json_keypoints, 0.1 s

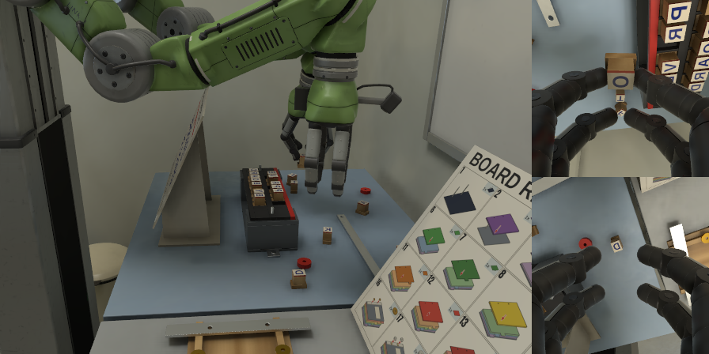R 419 -283 197, 0 0 -100, -34 -94 0, 28, tips 18 -22 147, 18 21 147, -18 22 147, -18 -22 147. L 441 1 155, -2 31 -95, -99 13 7, 16, tips 19 16 147, 18 -16 147, -18 -10 145, -18 11 145. Base. Camera 259 -884 434, 11 93 -36, 99 -11 2
{"right": {"points": [419.0, -283.5, 316.9, 427.1, -260.7, 197.0, 410.7, -305.5, 196.9], "thumb": [18.4, -22.3, 146.5], "index": [18.4, 21.5, 146.7], "middle": [-18.4, 22.1, 146.6], "ring": [-18.4, -22.0, 146.5]}, "left": {"points": [444.3, -36.1, 268.8, 423.5, 3.1, 155.9, 459.1, -1.6, 153.4], "thumb": [18.7, 15.7, 147.1], "index": [18.4, -16.3, 147.0], "middle": [-18.4, -9.5, 144.6], "ring": [-18.4, 11.2, 144.6]}, "base": [0.0, 0.0, 0.000]}

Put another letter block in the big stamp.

{"right": {"points": [419.0, -283.1, 317.2, 427.0, -260.6, 197.2, 410.7, -305.3, 197.2], "thumb": [18.4, -21.5, 146.5], "index": [18.4, 21.6, 146.6], "middle": [-18.4, 22.2, 146.6], "ring": [-18.4, -22.1, 146.5]}, "left": {"points": [401.4, -20.7, 253.6, 379.9, 17.1, 141.3, 401.0, 16.5, 139.1], "thumb": [18.7, 12.6, 145.9], "index": [18.4, -12.3, 146.0], "middle": [-18.4, -13.3, 146.2], "ring": [-18.4, 14.6, 146.2]}}
